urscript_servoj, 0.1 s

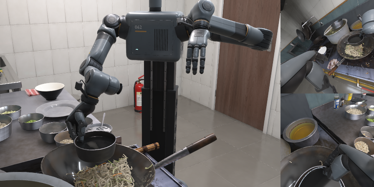R joints 45 17 -38 70 14 -89 155, 725 -127 170, 58 33 -75, -13 -87 -48, 0, tips 15 34 123, 23 46 123, 6 51 126, -13 49 121. L joints 23 80 -7 143 65 -88 59, 481 237 398, 0 0 -100, -100 0 0, 96, tips 17 13 122, 29 -106 123, 6 -107 125, -18 -107 121. Torso joints 792. Camera 1516 314 636, -91 -25 -32, -26 97 -1
servoj([0.7922, 0.2934, -0.6691, 1.2289, 0.2478, -1.5468, 2.7133]) # right
rq_move(255) # right
set_thumb([0.015, 0.034, 0.123]) # right
set_index([0.023, 0.046, 0.123]) # right
set_middle([0.006, 0.051, 0.126]) # right
set_ring([-0.013, 0.049, 0.121]) # right
servoj([0.4039, 1.3879, -0.1174, 2.4873, 1.1314, -1.5307, 1.0295]) # left
rq_move(0) # left
set_thumb([0.017, 0.013, 0.122]) # left
set_index([0.029, -0.106, 0.123]) # left
set_middle([0.006, -0.107, 0.125]) # left
set_ring([-0.018, -0.107, 0.121]) # left
set_torso([0.792])

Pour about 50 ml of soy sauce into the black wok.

servoj([0.7824, 0.2982, -0.6606, 1.2486, 0.2500, -1.5493, 2.7136]) # right
set_thumb([0.021, 0.067, 0.107]) # right
set_index([0.022, 0.028, 0.113]) # right
set_middle([0.006, 0.037, 0.118]) # right
set_ring([-0.013, 0.044, 0.119]) # right
servoj([0.3989, 1.3888, -0.1116, 2.4905, 1.1320, -1.5308, 1.0302]) # left
